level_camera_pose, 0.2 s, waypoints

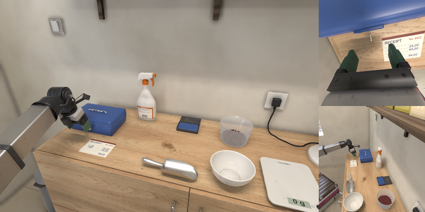R -369 468 734, 10 94 31, 95 0 -31, 78. Camera 551, 0 45 89, 100 1 0
R408617434510594531595500469078

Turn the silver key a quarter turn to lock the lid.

R406611427510594531595501469094
